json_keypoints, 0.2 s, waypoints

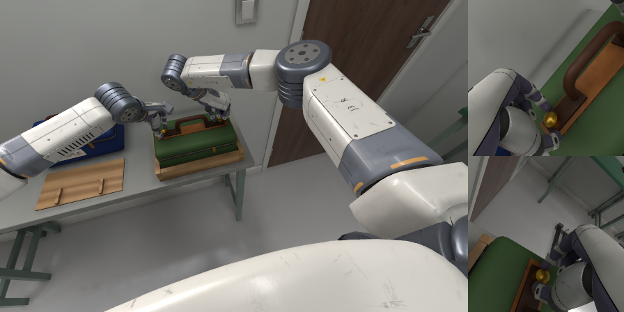R 630 -127 158, 0 0 -100, -6 -100 0, 7, tips 15 31 124, 15 63 125, 7 44 68, -10 40 60, -21 39 55. L 629 74 158, 0 0 -100, -94 33 0, 17, tips 15 -24 124, 16 -69 126, 6 -43 73, -10 -40 64, -21 -39 58. Base. Camera 120 -22 633, 56 -18 -81, -30 -95 0
{"right": {"points": [629.4, -126.7, 278.0, 630.5, -113.3, 158.0, 628.8, -140.5, 158.1], "thumb": [14.9, 31.3, 123.7], "index": [15.3, 62.9, 125.1], "middle": [6.5, 44.1, 67.8], "ring": [-9.6, 40.0, 60.2], "little": [-21.0, 39.4, 54.7]}, "left": {"points": [629.6, 74.5, 278.2, 611.9, 80.1, 158.2, 646.7, 67.9, 158.2], "thumb": [14.6, -24.4, 124.4], "index": [15.5, -69.4, 125.8], "middle": [6.3, -43.0, 73.3], "ring": [-10.0, -39.9, 63.6], "little": [-21.4, -39.0, 57.6]}, "base": [0.0, 0.0, 0.000]}

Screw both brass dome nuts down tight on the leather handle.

{"right": {"points": [628.5, -127.0, 277.9, 632.3, -117.9, 157.9, 625.0, -136.5, 157.9], "thumb": [16.8, 42.6, 120.5], "index": [17.4, 52.8, 121.5], "middle": [6.5, 44.1, 64.8], "ring": [-9.6, 41.0, 57.2], "little": [-21.1, 40.4, 52.7]}, "left": {"points": [630.1, 73.3, 279.0, 611.6, 74.3, 159.0, 648.5, 73.2, 159.0], "thumb": [14.8, -24.2, 124.4], "index": [15.4, -69.1, 125.8], "middle": [6.2, -43.9, 74.7], "ring": [-10.0, -39.9, 65.2], "little": [-21.4, -38.9, 59.3]}, "base": [0.0, 0.5, 0.000]}
